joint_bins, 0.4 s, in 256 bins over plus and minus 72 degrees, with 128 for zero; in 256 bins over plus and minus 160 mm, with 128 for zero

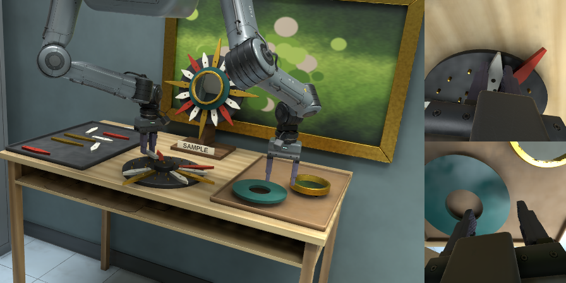R joints -44 25 25 106 -63 -50 40, 136 -440 877, 0 0 -100, 21 -98 0, 65. L joints -23 6 -43 100 49 -74 55, 191 72 848, 0 0 -100, 87 -49 0, 23. Torso joints 638. Base. Camera -1137 -743 1358, 88 38 -28, 41 -91 9

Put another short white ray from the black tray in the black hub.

128 128 128 128 128 128 128 177 127 127 129 127 127 129 128 37 128 128 128 128
